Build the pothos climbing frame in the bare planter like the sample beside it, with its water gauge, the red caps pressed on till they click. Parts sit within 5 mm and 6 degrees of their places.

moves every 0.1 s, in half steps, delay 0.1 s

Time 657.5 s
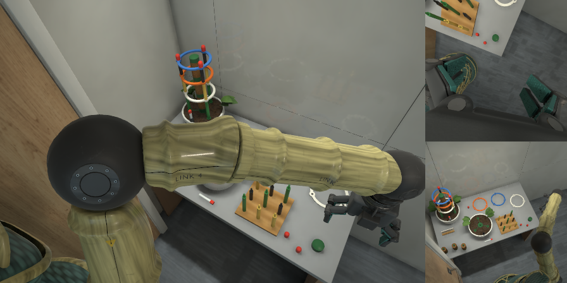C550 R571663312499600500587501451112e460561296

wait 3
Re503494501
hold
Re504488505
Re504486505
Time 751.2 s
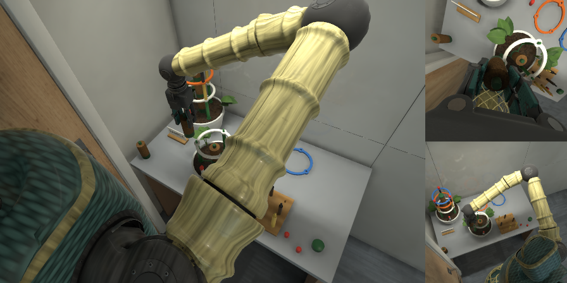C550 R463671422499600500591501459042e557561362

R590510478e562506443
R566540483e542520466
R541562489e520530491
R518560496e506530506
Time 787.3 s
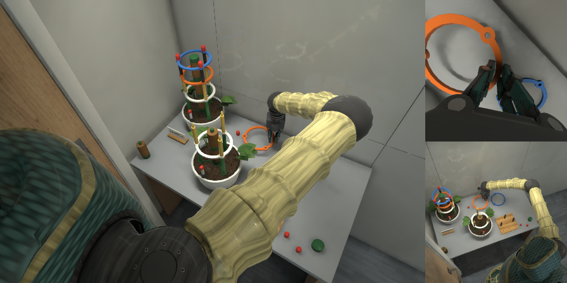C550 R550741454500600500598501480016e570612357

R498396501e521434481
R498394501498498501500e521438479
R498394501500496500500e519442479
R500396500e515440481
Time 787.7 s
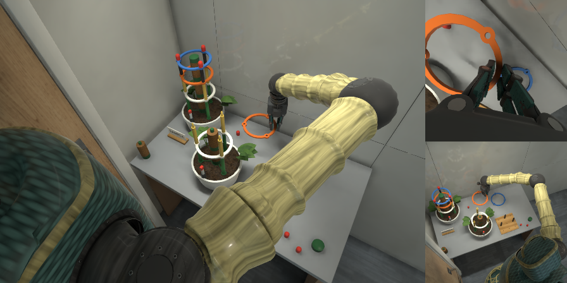C550 R550717454500600500598501482016e575598352

R499396498498498501500e513444481
R495396497498496501500e510444480
R490400495e510444478
R479406486e510450478
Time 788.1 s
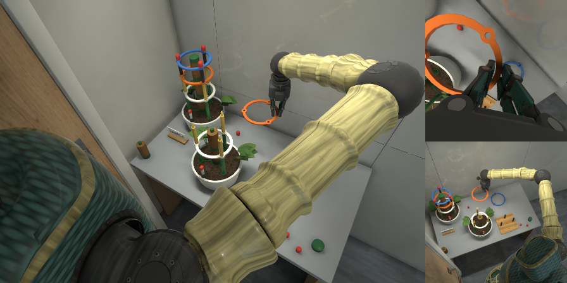C550 R549695454500600501599500485016e577585347

R463412476498498501500
R451424463498496501500
R440436456e509458474
R430448451498498501500e509464474
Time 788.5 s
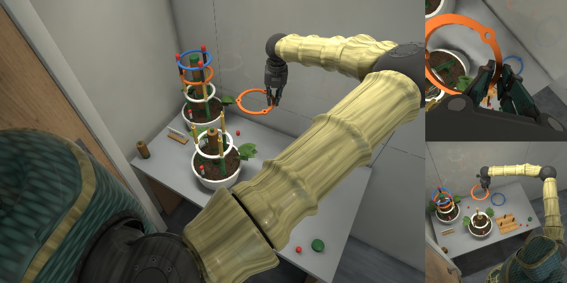C550 R541676447500600500599500486016e580574341

R424458445e504464480
R421466443499498503500e503468482
R419472442499496503500e500470485
R417474443e497474490
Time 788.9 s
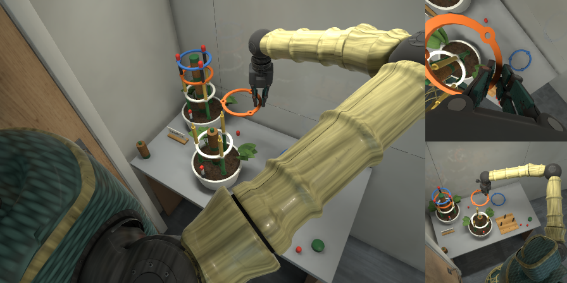C550 R524667435500600500599500488016e580566337

R416476441498498501500e494476495
R418478440498498501500e493476498
R424490445498496501500e491484505
R432510452
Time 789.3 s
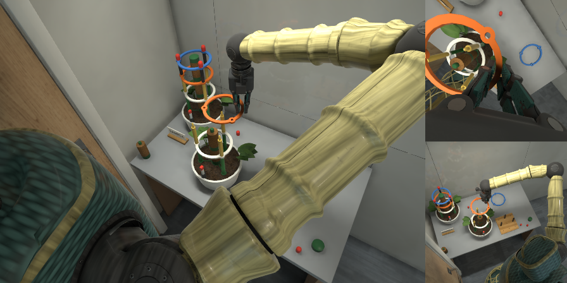C550 R506662422500600500600500490016e578561337

R454526468
R479536486501500502500
R493532498
hold
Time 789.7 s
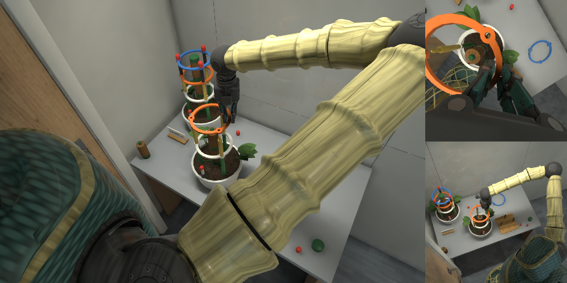C550 R498668416500600500600500491016e577562339

hold
R497498499
hold
R500504500
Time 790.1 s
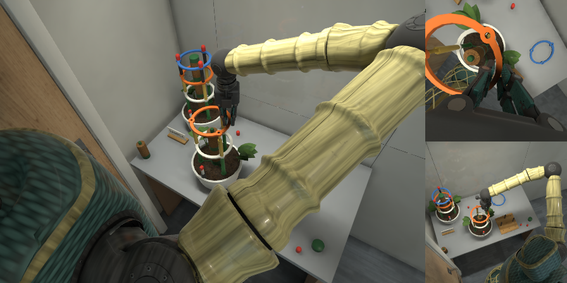C550 R498669416499600500600501491016e577562339

R500510500e504512501
R500516500
R500518500
R498518501
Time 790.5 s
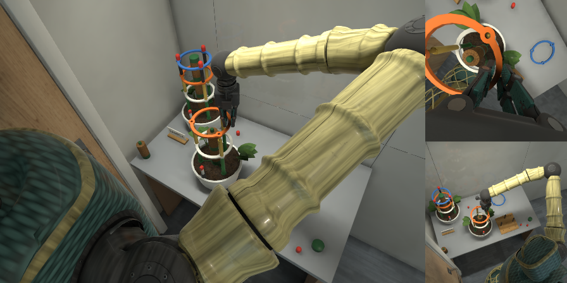C550 R498672416499600500600501491016e577564340

R498518501
R500518500
R500518500
R500514500
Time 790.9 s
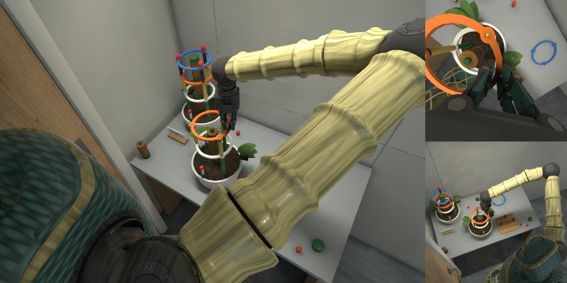C550 R498676416499600500600501491016e577566342

hold
hold
R499502498500500500540
R500502500500500500540
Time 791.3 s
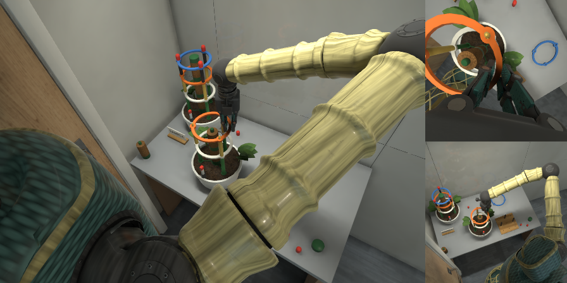C550 R498677416499600500600501491017e577566342

R498502501500500500540
R498500501500500500527
hold
hold
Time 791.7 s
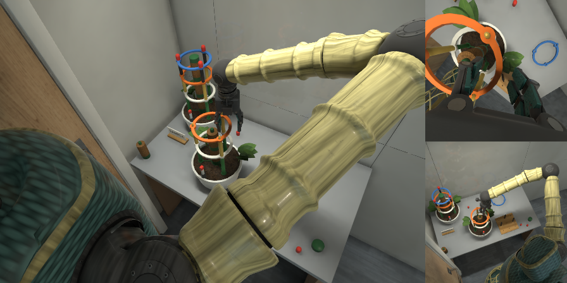C550 R498677416499600500600501491061e577566342

R500494500
R500468500e503490491
R494438500500498500500e501476485
R478422505500496500500e491464492
R459424509500496500500e478462509
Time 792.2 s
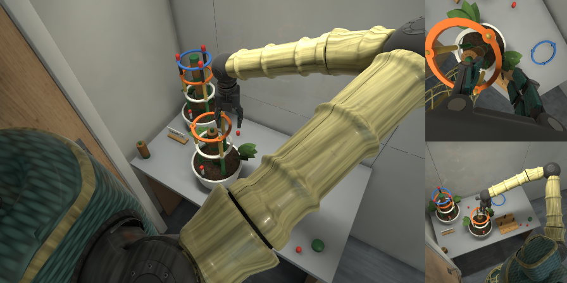C550 R497668417499600500600501492061e576561340

R433446519499496498500e463470535
R413476523499494498500e447482559
R402502527500494500500e438494570
R400516528500494500500e434504576
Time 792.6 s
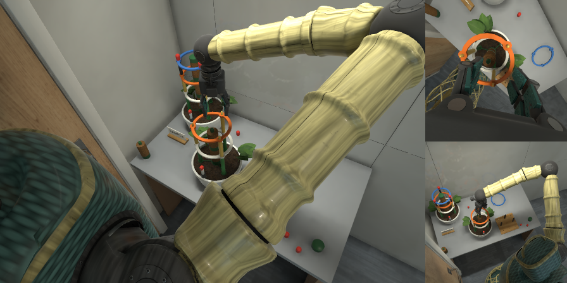C550 R482659421500600500600500496061e566556351

R399526526500494500500e433510574
R402528527501494502500e430514570
R402530527501494502500e427516567
R401532525500496500500e424522566
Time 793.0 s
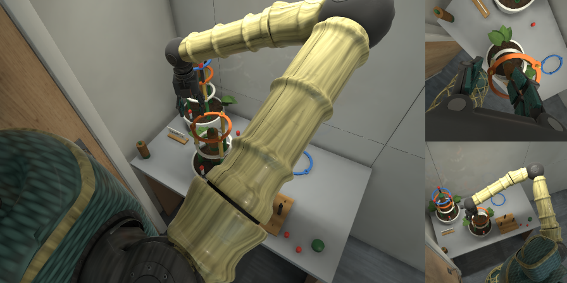C550 R459664427500600500600500500061e549559367

R401532525500496500500e423524562
R399530526501494502500e420526559
R402530527503494501500e420524553
R403530526503494501500e419526549
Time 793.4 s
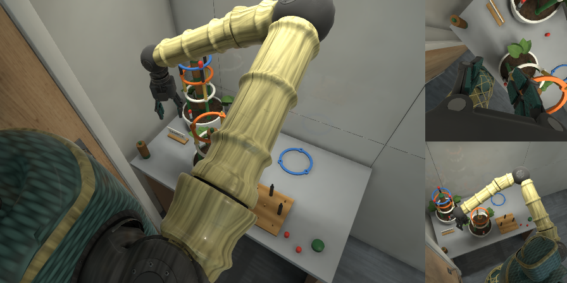C550 R437671432500600499600500504061e531565381

R403530526500494500500e415532548
R402532527500494500500e413534544
R402536527503494501500e413534538
R405538526503496501500e414538534
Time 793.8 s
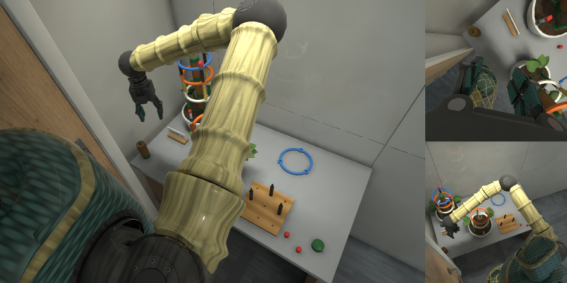C550 R415678438500600499600500509061e511572391

R409546523503496501500e415546531
R415556523503494501500e419554528
R429570520502494499500e425558522
R442584516500494500500e434564517
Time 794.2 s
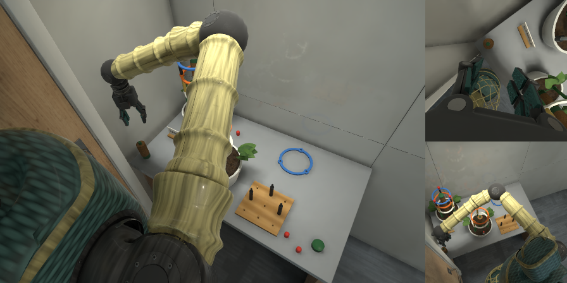C550 R396690443500600499599500513061e493584397

R461594510501494502500e451566511
R479598507503496501500e464564507
R493596504503496501500e478566505
R503586501503496501500e486556502
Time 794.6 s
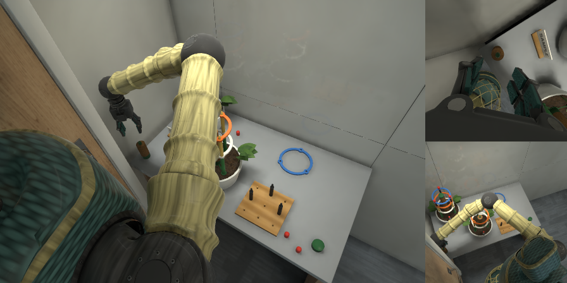C550 R387711445500600499599501517061e483599399

R504568499502496499500e490540503
R502550499e491532499
R503524501
hold
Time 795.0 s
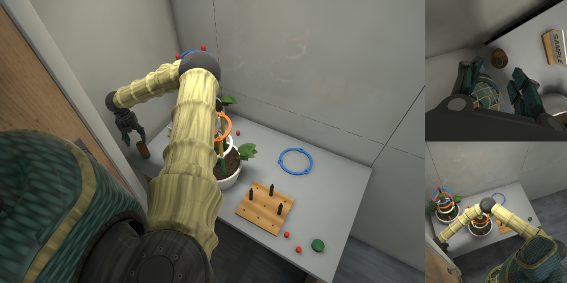C550 R388724446500600499598500519061e481606399

hold
hold
hold
hold
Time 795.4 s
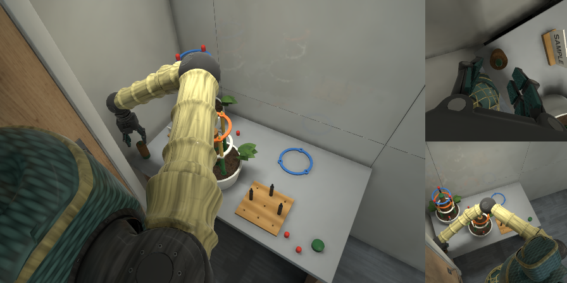C550 R388724446500600499598500519061e481606399

R502524499
R502548499
R500560500e491546497
R501558502
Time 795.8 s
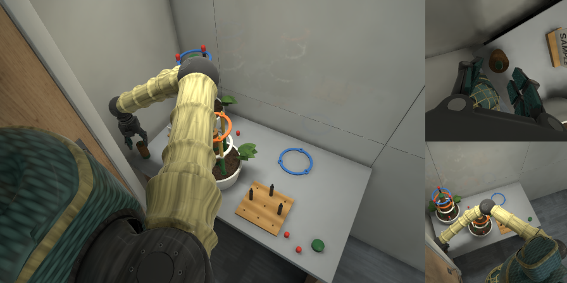C550 R388733446500600499598500519061e479612398

R499546498
R500530500
R499518498
hold
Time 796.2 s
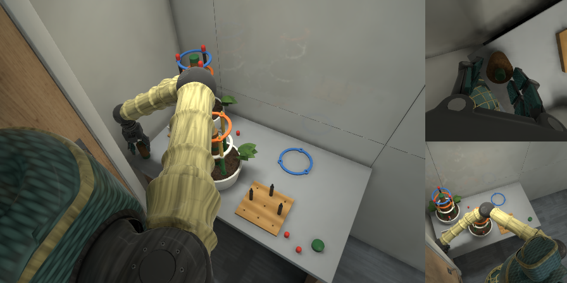C550 R388741445500600499598500519061e477617398

hold
hold
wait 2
R500500500500500500471
hold
